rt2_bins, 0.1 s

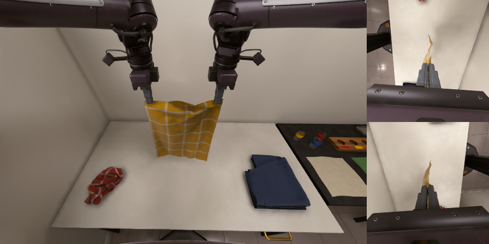R 527 -123 1352, 0 0 -100, -100 0 0, 2. L 526 123 1352, 0 0 -100, 100 0 0, 2. Base. Head 0 46. Camera 137 0 1637, 70 0 -72, 0 -100 0

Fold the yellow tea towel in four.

0 128 128 128 128 128 128 248 128 128 128 128 128 128 247 128 128 128 128 128
